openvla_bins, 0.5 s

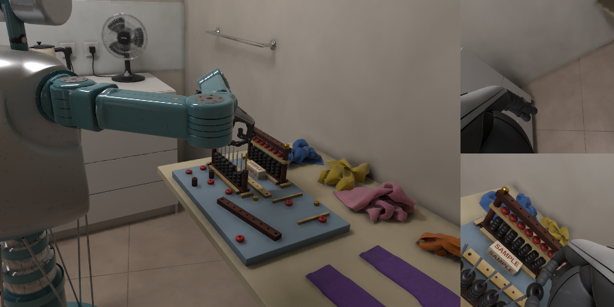R 25 -21 1098, -8 92 38, 88 -11 46, 8, tips 18 30 106, 18 63 108, 6 44 63. L -663 -38 1412, -12 95 29, -60 17 -79, 96, tips 15 12 123, 21 -106 124, 4 -106 125. Base. Camera 1385, 4 -91 -40

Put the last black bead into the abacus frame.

128 136 132 128 127 128 0 128 128 128 128 128 128 128 128 128 128 128 128 128 128 128 255 128 128 128 128 128 128 128 128 128 128 128 128
